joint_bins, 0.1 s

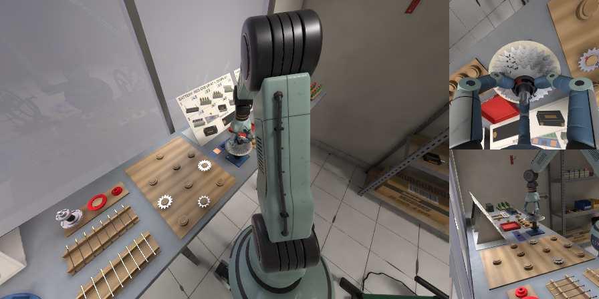R joints 45 20 110 7 45 -76, 313 -321 120, 0 0 -100, 89 45 0, 36, tips 0 -26 132, 23 14 133, -22 14 133. Torso joints 280. Base. Camera 22 149 673, 42 -52 -74, -77 -63 0

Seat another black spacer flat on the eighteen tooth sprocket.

128 128 128 128 128 128 38 128 128 128 128 128 128 127 128 129 128 128 128 128
